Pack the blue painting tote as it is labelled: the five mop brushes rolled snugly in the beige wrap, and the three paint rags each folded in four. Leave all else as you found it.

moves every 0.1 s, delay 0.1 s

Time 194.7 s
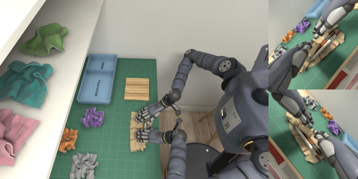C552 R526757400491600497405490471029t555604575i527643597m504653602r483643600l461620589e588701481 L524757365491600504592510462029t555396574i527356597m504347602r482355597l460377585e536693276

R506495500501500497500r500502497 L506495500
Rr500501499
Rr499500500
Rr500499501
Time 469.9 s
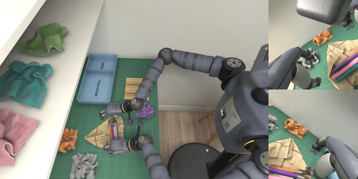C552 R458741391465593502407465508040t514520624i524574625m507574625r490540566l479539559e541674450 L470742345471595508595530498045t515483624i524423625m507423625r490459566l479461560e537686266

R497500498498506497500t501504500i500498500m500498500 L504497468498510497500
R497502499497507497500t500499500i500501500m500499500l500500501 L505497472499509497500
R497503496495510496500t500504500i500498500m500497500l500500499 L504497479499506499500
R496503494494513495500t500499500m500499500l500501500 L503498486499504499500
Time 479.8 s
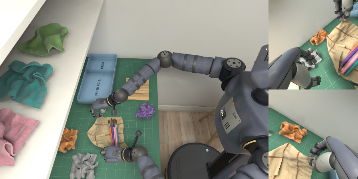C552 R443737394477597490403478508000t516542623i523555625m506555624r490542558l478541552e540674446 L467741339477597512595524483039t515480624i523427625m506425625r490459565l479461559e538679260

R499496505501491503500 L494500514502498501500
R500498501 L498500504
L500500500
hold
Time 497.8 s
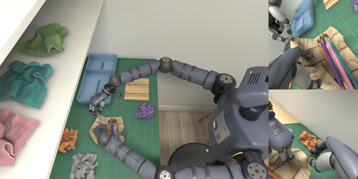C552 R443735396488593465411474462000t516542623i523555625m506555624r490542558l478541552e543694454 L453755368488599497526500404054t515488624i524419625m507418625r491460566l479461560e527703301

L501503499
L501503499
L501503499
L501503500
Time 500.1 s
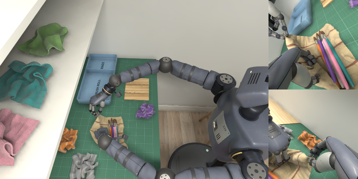C552 R443735397488593465411474462000t516542623i523555625m506555624r490542558l478541552e543694454 L454759366488599497526500403030t516473623i524428625m506427624r490460560l479460555e528706299

L500500498t500497500i500503500m500503500l500499498
L501499498t500497500i500503500m500503500l500499498
L501499497t500497500i500503500m500503500r499499498l500499498
Lt500497500i500503500m500503500
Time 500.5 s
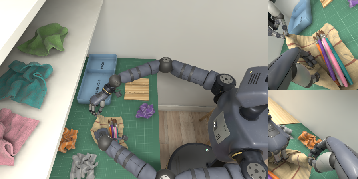C552 R443735397488593465411474462000t516542623i523555625m506555624r490542558l478541552e543694454 L454759365488599497526500403023t516470623i524431625m506431624r490459558l479459553e528706298

L500500498t500497500i500503500m500503500r499499499
L500500498t500497500i499503500m500503500r500498499
L500500498t500497500i499503500m500503500
Lr500499500
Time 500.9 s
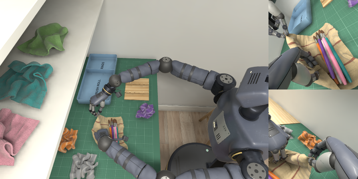C552 R443735397488593465411474462000t516542623i523555625m506555624r490542558l478541552e543694454 L454759365488599497526500403016t516466623i524435625m506435624r490458556l478458551e528706297

Lt499500500r500500501l500500501
Li501501500r500501502l501501502
Lt499502501
Lt500502501i501500500m500500501r500501504l501502502
L501500499t500502501i500501500m500502501r500502509l500502507
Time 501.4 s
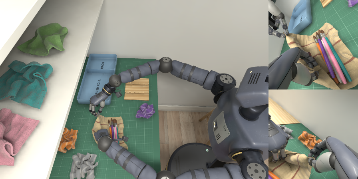C552 R443735397488593465411474462000t516542623i523555625m506555624r490542558l478541552e543694454 L454759364488599497526500403013t515466623i524437625m506437624r490458558l479459553e528706297

L501500498t500499500m500500501r500501507
Lt500501500m500502500r500501505
Lt500497500i500501500
L500500500t500493498i500503499m500503498r500500498l501499498
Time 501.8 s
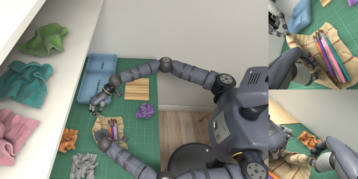C552 R443735396488593465411474462000t516542623i523555625m506555624r490542558l478541552e543694454 L454759364488599497526500403014t515467624i524438625m506437625r490460565l478461559e528706296

Lt501491498i499504499m500504499r500500497
L500500499t501492498m500504499
Lr500500497l501500498
Lt500497499i500502499r500500497l500500498
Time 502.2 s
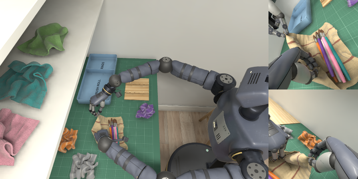C552 R443735397488593465411474462000t516542623i523555625m506555624r490542558l478541552e543694454 L454759364488599497526500403003t516459622i523441624m506441624r490460563l479460557e528706296

Lm500502499l500500498
L501500499i500503500r500500497l500500498
Li500502500l500499498
L500500499r500499497l500499498
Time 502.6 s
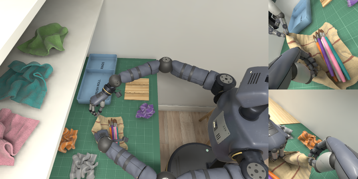C552 R443735397488593465411474462000t516542623i523555625m506555624r490542558l478541552e543694454 L454759363488599497526500403000t516458622i523442624m506443623r490460560l479460555e528706296

Lt500497499i500502499l500499498
Ll500499498
Lr500499498l500499498
hold
Lr499499499
Lr499498499
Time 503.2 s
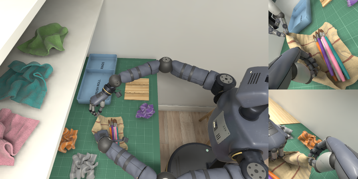C552 R443735396488593465411474462000t516542623i523555625m506555624r490542558l478541552e543694454 L454759363488599497526500403000t516458622i523443624m506443623r490458556l478458551e528706295

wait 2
L500498500
L500497500
L500497500
L500497499
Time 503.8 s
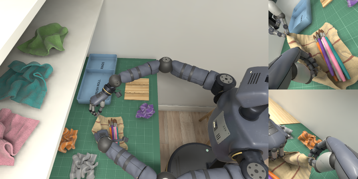C552 R443735397488593465411474462000t516542623i523555625m506555624r490542558l478541552e543694454 L454758363488599497526500403000t516458622i523443624m506443623r490457556l478458551e528706295

L500497499
L500497499
L499496499
L498495498
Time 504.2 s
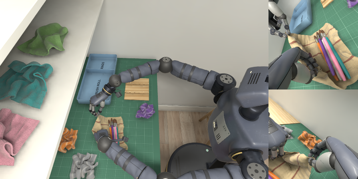C552 R443735396488593465411474462000t516542623i523555625m506555624r490542558l478541552e543694454 L454757363488599497526500403000t516458622i523443624m506443623r490457556l478458551e528705295

L499495498
L499495497
L498495497
L498495497
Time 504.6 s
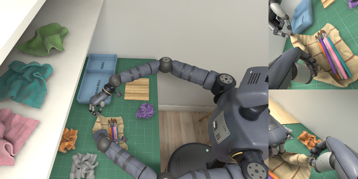C552 R443735397488593465411474462000t516542623i523555625m506555624r490542558l478541552e543694454 L453755362488599497526500403000t516458622i523443624m506443623r490457556l478458551e528704295

L499495498
L499495498
hold
hold
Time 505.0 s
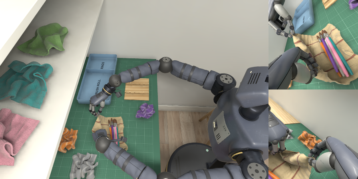C552 R443735397488593465411474462000t516542623i523555625m506555624r490542558l478541552e543694454 L453753361488599497526500403000t516458622i523443624m506443623r490457556l478458551e527703295

hold
L500500499
R499501502501501500500 L500499496
R498503504501502500500 L500497493
R497503504501503501500 L499496491
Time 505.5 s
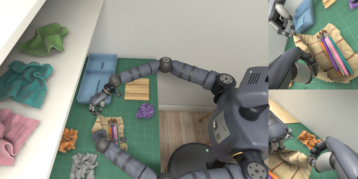C552 R442736397488593466411474462000t516542623i523555625m506555624r490542558l478541552e543693454 L453753360488599497526500403000t516458622i523443624m506443623r490457556l478458551e527703294

R496503504501503501500 L499496491
R496503504501503501500 L500496491
R497503505502503500500 L500496491
R497503505502503500500 L499497491e500496494
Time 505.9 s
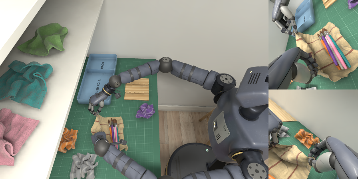C552 R441738399485594468410474466000t516542623i523555625m506555624r490542558l478541552e543693454 L452751356488599497526500403000t516458622i523443624m506443623r490457556l478458551e528703291

R497502504501503501500 L499497492e501495494
R497503504501502501500 L499496491
R497503505502502500500 L500496491
R497504504502503500500 L500496491
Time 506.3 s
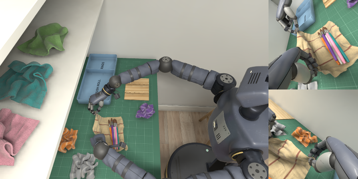C552 R439739401483594470409474469000t516542623i523555625m506555624r490542558l478541552e543693454 L452750352488599497526500403000t516458622i523443624m506443623r490457556l478458551e528701288

R497503504501503501500 L499496492
L499497495
hold
hold
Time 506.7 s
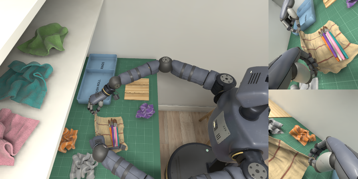C552 R438740402482594472408474471000t516542623i523555625m506555624r490542558l478541552e542692453 L452749350488599497526500403000t516458622i523443624m507442624r490457556l478458551e528701286

hold
hold
R504502501501502502500 L504500499
R510505501502503503500 L508500499
R513506500502503504500 L509500499500501500500
